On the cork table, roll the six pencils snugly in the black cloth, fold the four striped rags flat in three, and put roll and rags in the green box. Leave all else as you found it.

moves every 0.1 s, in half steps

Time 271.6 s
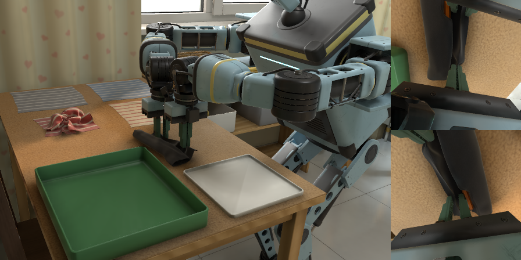C524 R482630518501600500414501448015e473567594 L499623494500600499586500551002e557567445

R500506500500500500496
hold
R500506500498500499497
hold
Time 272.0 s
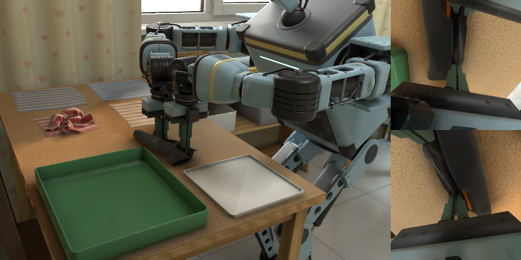C524 R482630518501600500414501448008e473567594 L499623494500600499586500551002e557567445

R498506499500500500497
hold
hold
hold
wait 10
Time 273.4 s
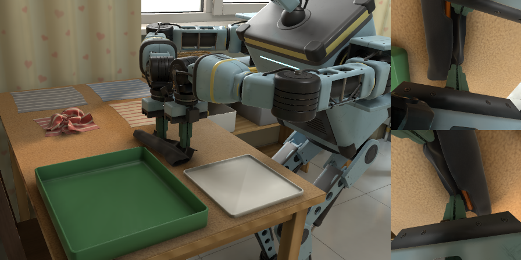C524 R482630518501600500414501448002e473567594 L499623494500600499586500551002e557567445

hold
hold
hold
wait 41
R498502499 L500504500
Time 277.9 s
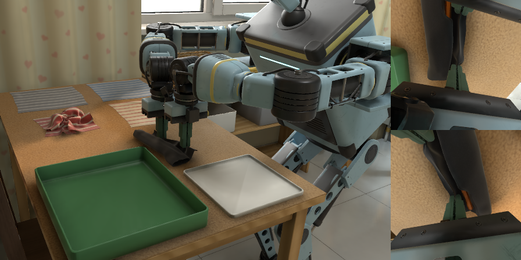C524 R482630518501600500414501448002e473567594 L499623494500600499586500551002e557567445

R497496501 L500506500
R500492500
R500488500 L500502500
R502490501 L502502501
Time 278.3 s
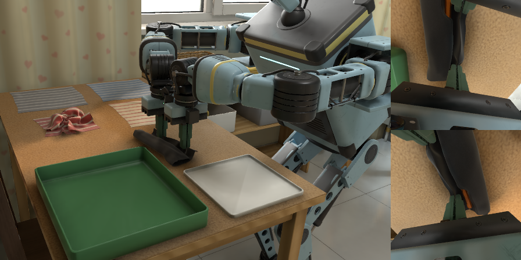C524 R482628518501600500414500448002e473567595 L499624494500600499586500551002e557567445

R505494502 L504502502
R511496505 L508500506
R512498507 L514498508
R517498512 L518498510
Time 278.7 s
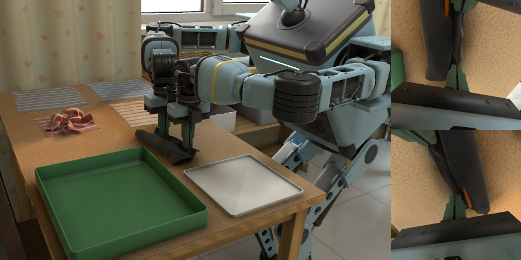C524 R484627519501600500414500448002e473566596 L502624495500600499586500551002e558567444

R519498512 L519498511
R522498514 L520498513
R522498514 L522498514
R522498514 L524498515
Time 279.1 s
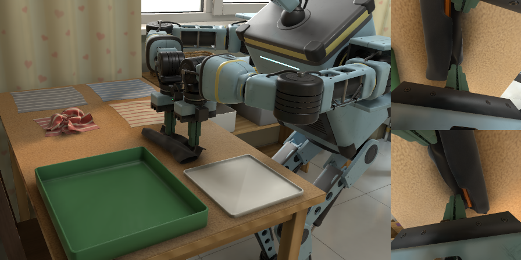C524 R489627522501600500414500448002e473566598 L506624498500600499586500551002e559567443

R525498513 L523498512e504492495
R523498512 L521498511
R520496513 L520498513
R520496513 L520498513
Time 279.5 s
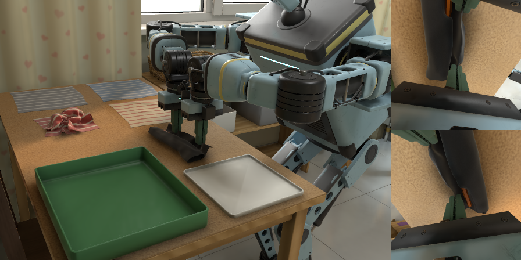C524 R493626525501600500414500448002e473566599 L511623501500600499586500551002e559566442

R522494514 L521496511
R522494514 L521494511
R525492513e499490506 L522492514
R525492513e499488506 L522490514
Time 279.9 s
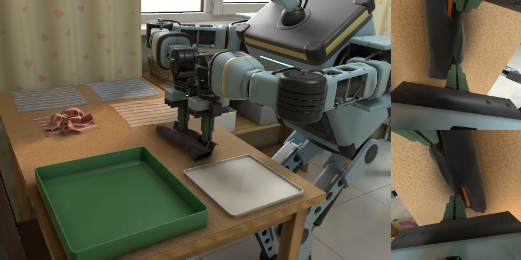C524 R498625528501600500414500448002e473565601 L516622504500600499586500551002e560566442

R522492514 L521488511
R520492513 L519488511
R519490512 L517488512
R516490509 L512488507
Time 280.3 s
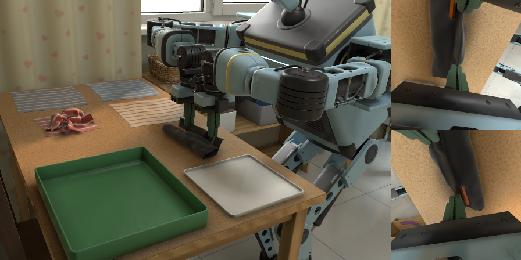C524 R503623531501600500414500448002e473564602 L519619506500600499586500551002e560565441

R514490508 L508488506
R509488504 L507486503
R507486503 L505486502
R505484502 L502484501
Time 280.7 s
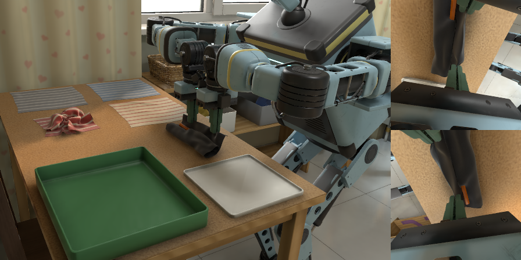C524 R505621531501600500414500448002e473563602 L521617507500600499586500551002e560563441

R505482504 L501482503
R503482503 L501480503
R504482502 L502480501
R504482502 L502480501
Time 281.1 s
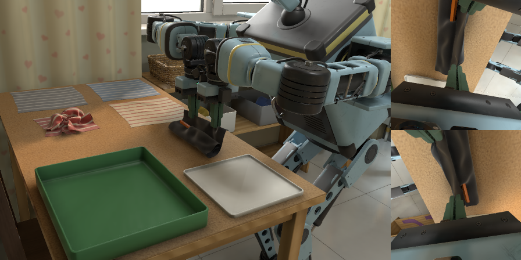C524 R505616532501600500414500448002e473561603 L521612507500600499586500551002e560561442

R504482502 L502480501
R504484502 L502484501
R502486501 L502486501
R502490501 L500490500
